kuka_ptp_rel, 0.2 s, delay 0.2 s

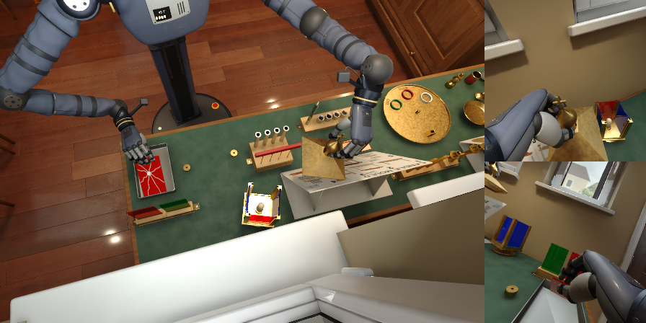R joints 40 63 -117 116 -67 -81 145, 393 -252 102, 70 20 -69, 72 -15 68, 5, tips 15 36 125, 22 57 125, 4 56 126, -12 55 122, -28 53 109. L joints 66 34 -34 64 73 -72 7, 712 234 375, -1 -44 -90, -97 23 -10, 21, tips 15 -28 124, 20 -66 125, 4 -61 125, -12 -59 122, -27 -61 109. Torso joints 809. Camera 858 -156 1074, -29 19 -94, 45 89 4

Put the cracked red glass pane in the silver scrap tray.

R: PTP_REL {A1 0.21, A2 0.18, A3 0.28, A4 -0.02, A5 2.23, A6 2.38, A7 0.56}
R: GRIP(57.7)
R: SET_thumb({thumb_x 0.0, thumb_y -9.8, thumb_z -1.4})
R: SET_index({index_x -0.4, index_y 3.6, index_z 0.0})
R: SET_middle({middle_x 0.0, middle_y 4.2, middle_z 0.0})
R: SET_ring({ring_x 0.0, ring_y 4.6, ring_z 0.1})
R: SET_little({little_x 0.4, little_y 6.3, little_z -0.1})
L: PTP_REL {A1 -0.05, A2 0.06, A3 0.01, A4 0.20, A5 -0.01, A6 -0.01, A7 0.11}
L: GRIP(5.8)
